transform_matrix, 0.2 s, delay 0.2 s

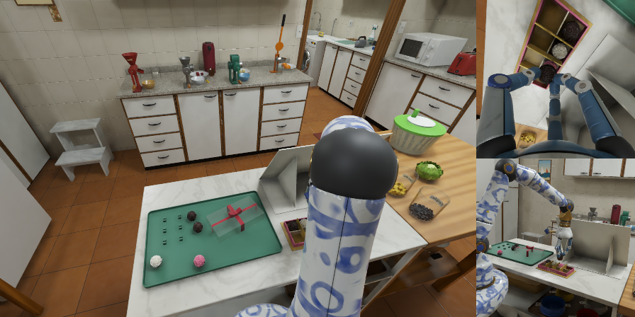R 418 -232 89, 0 2 -100, 100 -3 0, 14, tips 0 -35 146, 6 1 147, -5 1 147. Base. Camera 24 130 651, 77 -19 -61, -24 -97 0
matrix: 0.030 1.000 -0.004 0.418 0.999 -0.030 0.019 -0.232 0.018 -0.005 -1.000 0.089; gripper: 0.014; thumb: 0.000 -0.035 0.146; index: 0.006 0.001 0.147; middle: -0.005 0.001 0.147
base: 0.000 0.000 0.000

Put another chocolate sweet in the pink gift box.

matrix: 0.031 1.000 0.000 0.426 0.999 -0.031 0.010 -0.283 0.010 -0.001 -1.000 0.070; gripper: 0.021; thumb: 0.000 -0.021 0.141; index: -0.015 -0.009 0.132; middle: 0.015 -0.009 0.132
